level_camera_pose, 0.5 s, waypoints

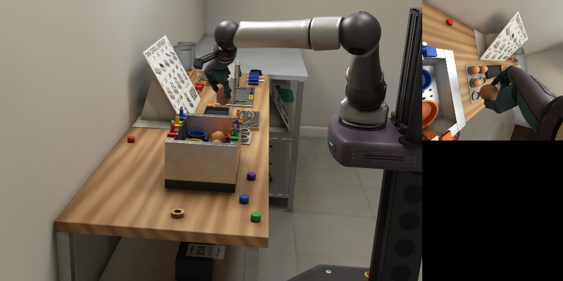R 48 405 1623, 34 91 24, -56 0 83, 21, tips 15 22 124, 15 72 125, 6 44 64, -10 42 57, -22 41 52. Base. Camera 593, 1 33 95, 100 -3 0
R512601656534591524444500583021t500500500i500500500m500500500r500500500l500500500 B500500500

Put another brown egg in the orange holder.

R510609628535591524444500583005t500507499i501493499l501499501
